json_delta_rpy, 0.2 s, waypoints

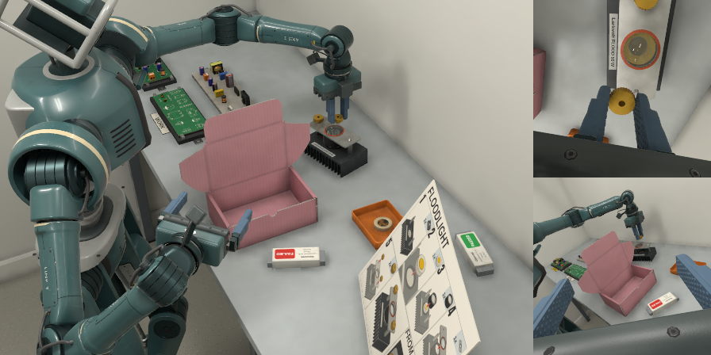R 349 -295 393, 23 97 -12, 96 -25 -12, 110. L 551 339 160, -1 -2 -100, 84 55 -2, 26. Base. Camera 584 -1323 1267, -11 78 -61, 99 8 -7

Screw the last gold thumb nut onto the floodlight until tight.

{"right": {"position": {"x": 0.0, "y": -0.1, "z": -0.1}}, "left": {"position": {"x": 24.9, "y": -4.2, "z": -10.0}, "rotation": {"roll": 0.0, "pitch": 0.0, "yaw": 13.0}, "grip": 0.00}, "base": {"forward": 0.0, "left": -0.2, "turn_left": 0.0}}
